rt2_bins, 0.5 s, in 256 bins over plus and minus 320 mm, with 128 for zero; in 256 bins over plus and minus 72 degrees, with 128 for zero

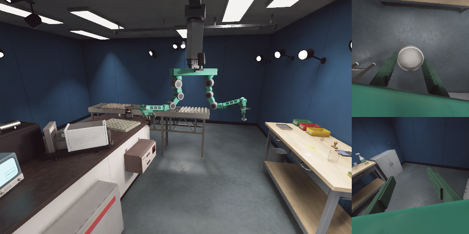R 360 -624 334, 96 21 -17, 21 -98 0, 79. L 317 615 185, 11 13 -98, 77 -64 0, 59. Base. Camera 1987 -869 836, -91 29 -29, 30 95 0

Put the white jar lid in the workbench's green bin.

0 128 128 128 128 128 128 60 128 128 128 128 128 128 133 130 137 128
